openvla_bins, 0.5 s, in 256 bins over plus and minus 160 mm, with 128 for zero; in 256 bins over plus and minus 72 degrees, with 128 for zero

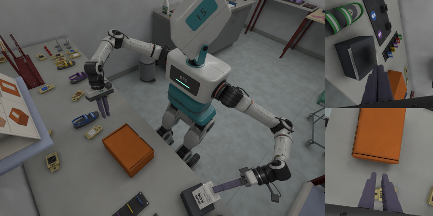R -304 36 879, 3 83 55, -68 43 -60, 14. L 232 352 704, -86 43 27, -45 -41 -79, 0. Base. Camera 1730, 6 -65 -76

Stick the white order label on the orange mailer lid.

128 128 128 128 128 128 27 129 112 108 128 128 128 8 128 128 128
